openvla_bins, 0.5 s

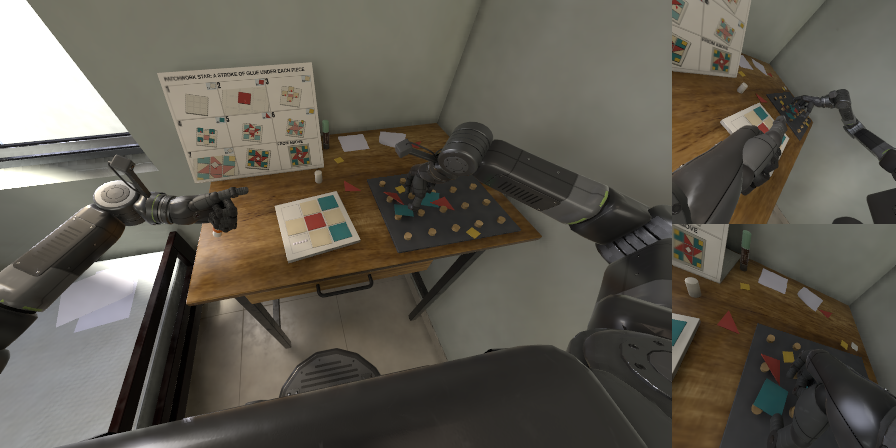R 195 -63 608, -16 73 67, 11 -66 74, 34, tips 15 13 111, 16 81 111, 6 43 75, -10 40 66, -22 39 60. L -198 6 457, 80 56 -22, -55 52 -66, 0, tips 54 -100 78, 23 -47 56, 6 -37 55, -12 -35 50, -28 -39 63. Base. Head -10 52. Camera 1473, 0 -61 -79

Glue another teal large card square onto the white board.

128 126 129 133 87 85 92 128 128 128 128 128 128 128 128 128 128 128 128 128 128 128 128 128 128 128 128 128 0 128 128 128 128 128 128 128 128 128 128 128 128 128 128 128 128 128 128 128 128
